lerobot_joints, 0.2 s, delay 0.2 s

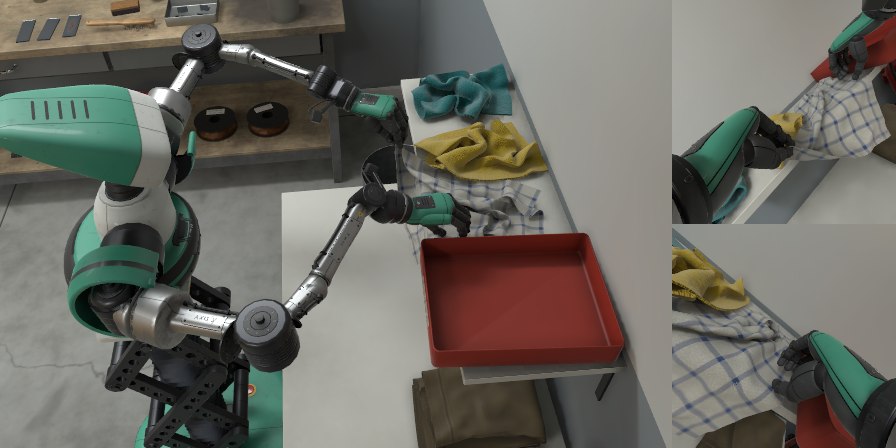R joints 98 30 -90 89 40 -61 68, 650 -43 1207, 42 3 -91, 90 8 42, 21, tips 15 29 125, 21 65 125, 4 65 125, -12 66 121, -28 67 109. L joints 127 69 -122 109 75 -21 28, 576 213 1231, 48 -23 -84, -75 39 -54, 0, tips 16 -43 124, 24 -51 126, 6 -47 125, -12 -47 122, -28 -49 109. Torso joints 363. Base. Camera 410 -938 2241, 0 67 -74, 100 -7 -6
{"right_j1.pos": 98.2, "right_j2.pos": 29.8, "right_j3.pos": -90.0, "right_j4.pos": 89.2, "right_j5.pos": 40.3, "right_j6.pos": -61.4, "right_j7.pos": 68.0, "right_grip.pos": 22, "right_thumb_x.pos": 15.0, "right_thumb_y.pos": 28.8, "right_thumb_z.pos": 124.7, "right_index_x.pos": 21.0, "right_index_y.pos": 64.8, "right_index_z.pos": 125.1, "right_middle_x.pos": 4.2, "right_middle_y.pos": 64.7, "right_middle_z.pos": 125.5, "right_ring_x.pos": -12.4, "right_ring_y.pos": 65.5, "right_ring_z.pos": 121.3, "right_little_x.pos": -27.7, "right_little_y.pos": 67.2, "right_little_z.pos": 109.1, "left_j1.pos": 126.9, "left_j2.pos": 69.1, "left_j3.pos": -121.8, "left_j4.pos": 109.4, "left_j5.pos": 75.0, "left_j6.pos": -20.6, "left_j7.pos": 28.0, "left_grip.pos": 0, "left_thumb_x.pos": 16.1, "left_thumb_y.pos": -43.0, "left_thumb_z.pos": 124.1, "left_index_x.pos": 24.2, "left_index_y.pos": -51.5, "left_index_z.pos": 126.1, "left_middle_x.pos": 5.6, "left_middle_y.pos": -46.9, "left_middle_z.pos": 125.5, "left_ring_x.pos": -12.3, "left_ring_y.pos": -46.8, "left_ring_z.pos": 121.6, "left_little_x.pos": -27.8, "left_little_y.pos": -48.5, "left_little_z.pos": 109.4, "t1.pos": 363.2, "forward.pos": 0.0, "left.pos": 0.0, "turn_left.pos": 0.0}

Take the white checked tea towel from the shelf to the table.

{"right_j1.pos": 97.6, "right_j2.pos": 29.7, "right_j3.pos": -91.6, "right_j4.pos": 88.9, "right_j5.pos": 38.9, "right_j6.pos": -60.0, "right_j7.pos": 69.6, "right_grip.pos": 22, "right_thumb_x.pos": 14.9, "right_thumb_y.pos": 28.9, "right_thumb_z.pos": 124.7, "right_index_x.pos": 21.0, "right_index_y.pos": 65.0, "right_index_z.pos": 125.1, "right_middle_x.pos": 4.2, "right_middle_y.pos": 65.5, "right_middle_z.pos": 125.1, "right_ring_x.pos": -12.4, "right_ring_y.pos": 66.0, "right_ring_z.pos": 121.3, "right_little_x.pos": -27.8, "right_little_y.pos": 67.1, "right_little_z.pos": 109.2, "left_j1.pos": 126.3, "left_j2.pos": 68.4, "left_j3.pos": -121.6, "left_j4.pos": 108.7, "left_j5.pos": 73.7, "left_j6.pos": -20.5, "left_j7.pos": 29.5, "left_grip.pos": 0, "left_thumb_x.pos": 18.7, "left_thumb_y.pos": -70.1, "left_thumb_z.pos": 110.7, "left_index_x.pos": 18.7, "left_index_y.pos": -33.3, "left_index_z.pos": 117.9, "left_middle_x.pos": 5.1, "left_middle_y.pos": -39.1, "left_middle_z.pos": 121.1, "left_ring_x.pos": -12.3, "left_ring_y.pos": -46.8, "left_ring_z.pos": 121.6, "left_little_x.pos": -27.7, "left_little_y.pos": -49.4, "left_little_z.pos": 109.3, "t1.pos": 362.9, "forward.pos": 0.2, "left.pos": -0.1, "turn_left.pos": 0.0}
